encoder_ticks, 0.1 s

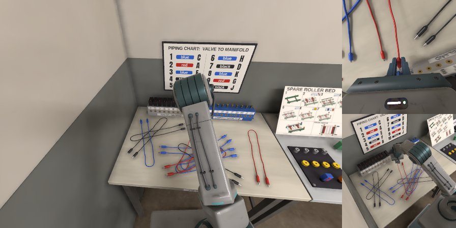R joints -19 45 -31 92 26 39 9, 657 -40 67, 17 -10 -98, 51 86 0, 12. Torso joints 507. Base. Camera 7 148 706, 75 -2 -66, -2 -100 0
1826,2564,1691,3097,2349,2496,2155,12,507,0,0,2048

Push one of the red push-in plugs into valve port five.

1790,2541,1695,3060,2316,2547,2152,0,507,0,0,2048
